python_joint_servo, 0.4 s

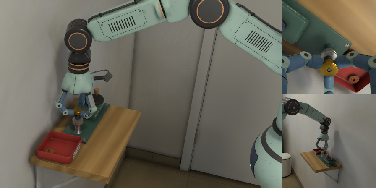R joints -20 46 61 -3 65 -79, 588 218 73, 0 0 -100, -18 98 0, 21, tips 0 -19 131, 17 9 132, -16 9 132. Torso joints 262. Camera 141 1182 780, 22 -83 -51, -95 -31 9
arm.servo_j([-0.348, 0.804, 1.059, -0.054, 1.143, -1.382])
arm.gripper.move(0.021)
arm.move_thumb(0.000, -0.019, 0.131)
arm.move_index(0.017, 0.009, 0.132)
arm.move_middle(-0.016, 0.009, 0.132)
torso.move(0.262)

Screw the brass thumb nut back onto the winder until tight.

arm.servo_j([-0.347, 0.802, 1.061, -0.051, 1.140, -0.518])
arm.gripper.move(0.006)
arm.move_thumb(0.000, -0.005, 0.122)
arm.move_index(-0.005, -0.002, 0.115)
arm.move_middle(0.005, -0.003, 0.115)
